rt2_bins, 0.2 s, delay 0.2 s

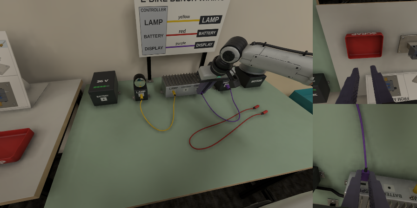R 577 -372 52, 39 -4 -92, 9 100 0, 16. L 440 401 257, 42 0 -91, 0 100 0, 26. Base. Head -16 44. Camera 149 -23 452, 69 -20 -69, -28 -96 0

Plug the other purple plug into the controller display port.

0 132 127 128 128 128 128 238 128 128 128 128 128 128 203 128 128 128 128 128
